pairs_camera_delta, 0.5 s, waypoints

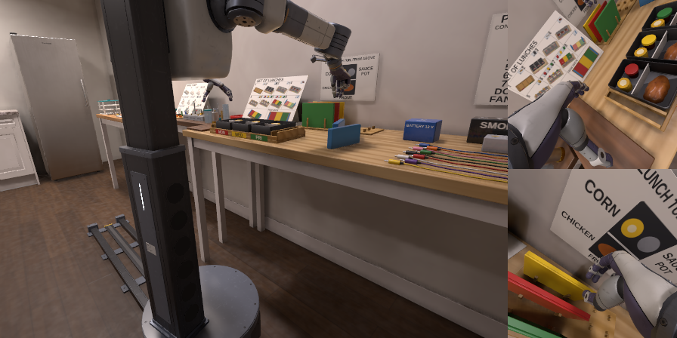R 413 -369 1285, 4 95 30, 70 -24 67, 22, tips 15 29 124, 24 65 125, 7 66 125, -10 40 66, -21 39 59. L -191 -360 1363, 4 95 30, -97 11 -23, 96, tips 15 24 116, 21 -118 117, 4 -118 118, -12 -119 114, -28 -115 95. Base. Camera 1069, -4 -95 -30

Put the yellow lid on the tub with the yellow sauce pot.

R: position x=+2 y=+46 z=+15 rotation rx=-0.1 ry=+0.0 rz=-0.1 grip=+1 thumb thumb_x=+0 thumb_y=-1 thumb_z=+0 index index_x=+0 index_y=+0 index_z=+0 middle middle_x=+0 middle_y=+0 middle_z=+0 ring ring_x=+0 ring_y=+0 ring_z=+1 little little_x=+0 little_y=+0 little_z=+1 | L: position x=+0 y=+0 z=+0 thumb thumb_x=+0 thumb_y=+1 thumb_z=+0 index index_x=+0 index_y=+1 index_z=+0 middle middle_x=+0 middle_y=-1 middle_z=-1 ring ring_x=+0 ring_y=+0 ring_z=+0 little little_x=+0 little_y=-1 little_z=-1 | base forward=+0 left=+0 turn_left=+0.0
